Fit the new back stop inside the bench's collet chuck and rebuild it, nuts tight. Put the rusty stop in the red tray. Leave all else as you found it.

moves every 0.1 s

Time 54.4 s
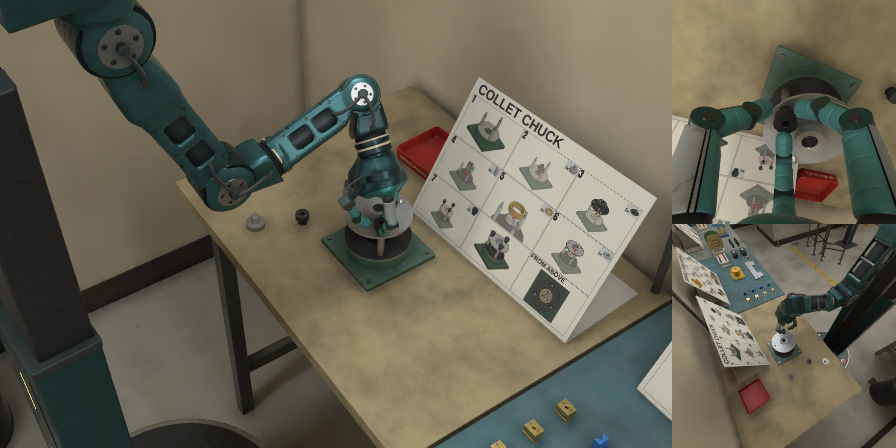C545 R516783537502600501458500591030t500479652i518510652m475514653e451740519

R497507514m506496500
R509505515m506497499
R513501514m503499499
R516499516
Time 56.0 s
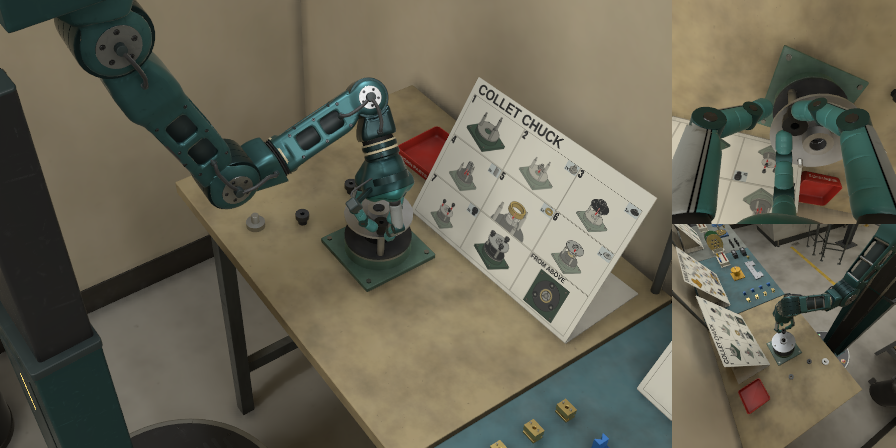C545 R518784536501600500458500591028t500478653i514508651m475514654e453739519

R477501506i503502502m507496498
R487501509i505503502m512493496
R501501512m514492496
R509500514m512493496
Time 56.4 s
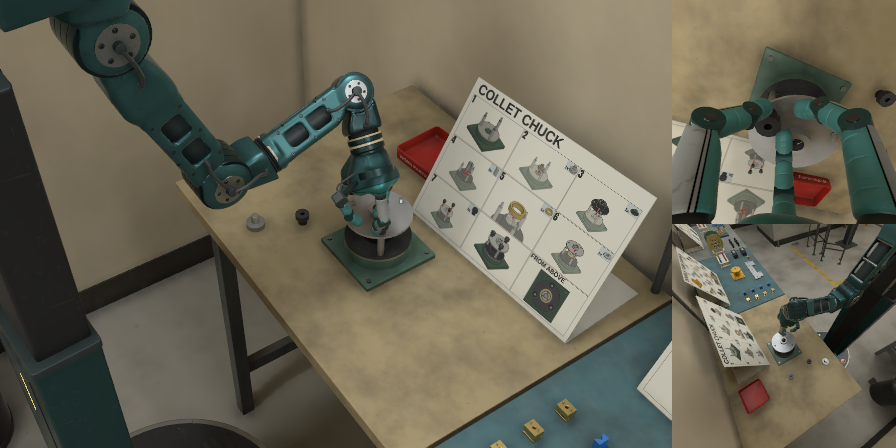C545 R512784540501600500457500591028t500478653i517510652m478513654e452739520

R510500515m507496497
R514500517m502499499
R517500517t500507498m496502501
R516501507t500512496m495503502
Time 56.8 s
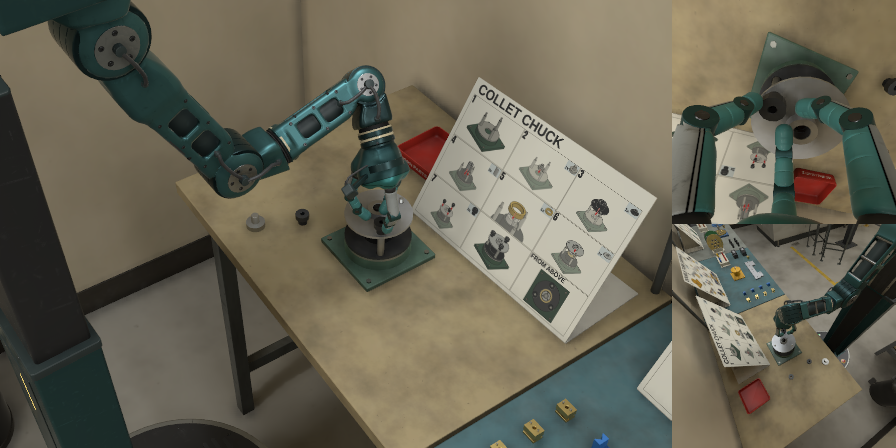C545 R518784544500600499458501591031t500468655i519511652m486508651e457736524

R511501495t500515496
R508500487t500512496
R507499484t500508497
R506499479t500502499
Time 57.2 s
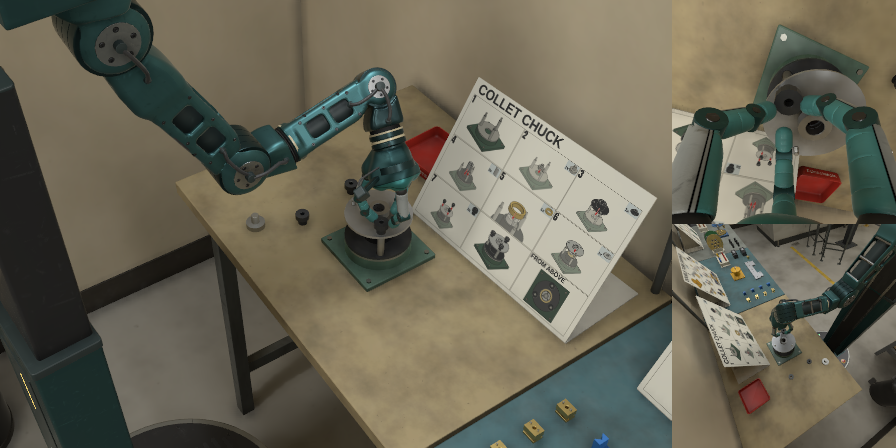C545 R521784542500600500457500590028t500483650i525514654m482511652e459736523

R505500477t500496502i493496498
R498501484t500494502i488493496
R491501494i487492496
R490500501i489494496
